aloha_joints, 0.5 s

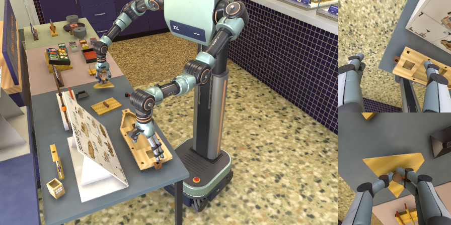R joints -29 64 92 60 -59 44, 312 -555 67, 4 -4 -100, 76 -65 6, 1, tips 0 -9 144, 12 11 146, -12 8 145. L joints 51 0 48 0 -99 90, 656 237 205, 0 0 -100, 0 -100 0, 126, tips 0 75 145, 12 -74 147, -12 -74 147. Torso joints 831. Base. Camera 1217 911 1024, -58 -56 -59, -68 73 -2
[0.890, 0.000, 0.837, -0.001, -1.726, 1.570, 1.00, 0.000, 0.075, 0.145, 0.012, -0.074, 0.147, -0.012, -0.074, 0.147, -0.511, 1.124, 1.607, 1.052, -1.035, 0.770, 0.01, 0.000, -0.009, 0.144, 0.012, 0.011, 0.146, -0.012, 0.008, 0.145, 0.831, 0.000, 0.000, 0.000]

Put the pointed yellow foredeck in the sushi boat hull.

[0.889, 0.000, 0.840, -0.001, -1.728, 1.570, 1.00, 0.000, 0.075, 0.145, 0.012, -0.074, 0.147, -0.012, -0.074, 0.147, -0.618, 1.326, 1.692, 1.180, -0.961, 1.030, 0.00, 0.000, 0.011, 0.133, 0.012, -0.008, 0.137, -0.012, -0.006, 0.138, 0.831, 0.000, 0.000, 0.000]
